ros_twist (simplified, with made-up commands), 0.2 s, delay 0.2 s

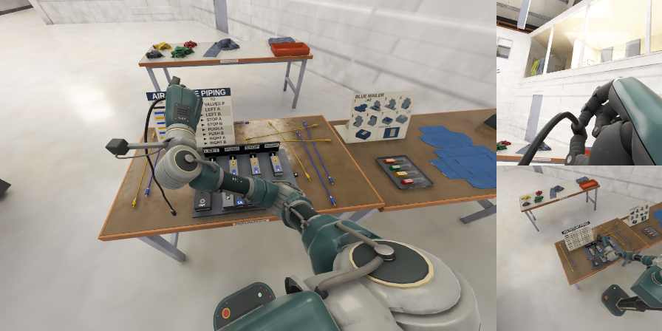R 579 -16 1337, 94 0 -34, 31 -43 85, 2, tips 18 35 107, 19 60 108, 6 43 68, -9 40 61, -19 36 57. Base. Head -23 50. Camera 124 -32 1561, 59 -25 -77, -39 -92 0

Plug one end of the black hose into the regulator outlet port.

twist: {linear: {x: 0.000, y: -0.002, z: 0.000}, angular: {x: 0.00, y: 0.00, z: 0.00}}
gripper: {position: 0.000}
thumb: {thumb_x: 0.000, thumb_y: 0.000, thumb_z: 0.000}
index: {index_x: 0.000, index_y: 0.000, index_z: 0.000}
middle: {middle_x: 0.000, middle_y: 0.000, middle_z: 0.000}
ring: {ring_x: 0.000, ring_y: 0.000, ring_z: 0.000}
little: {little_x: 0.000, little_y: 0.000, little_z: 0.000}
cmd_vel: {linear: {x: -0.021, y: -0.109}, angular: {z: 0.04}}
head: {pan: 0.00, tilt: 0.00}
